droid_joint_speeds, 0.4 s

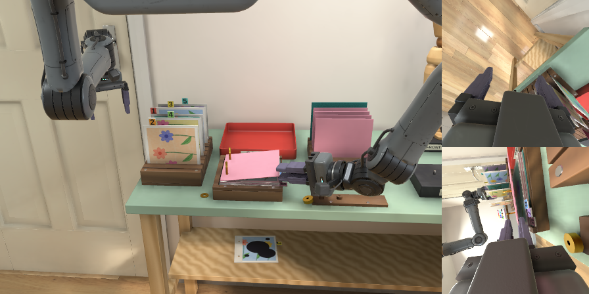R joints -4 55 -79 84 24 46 111, 191 -183 74, 40 90 -18, 1 -20 -98, 16. L joints -2 3 8 103 16 -102 7, 410 333 147, 0 0 -100, 50 -87 0, 94. Torso joints 531. Base. Camera -773 -166 599, 90 13 -43, 12 -99 -4

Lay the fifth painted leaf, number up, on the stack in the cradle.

[0.54, 0.48, -0.31, 0.61, -0.46, -0.28, -0.56, 0.82, 0.00, 0.00, 0.00, 0.00, 0.00, 0.00, 0.00, 0.00, 0.000, 0.000, 0.000, 0.000]
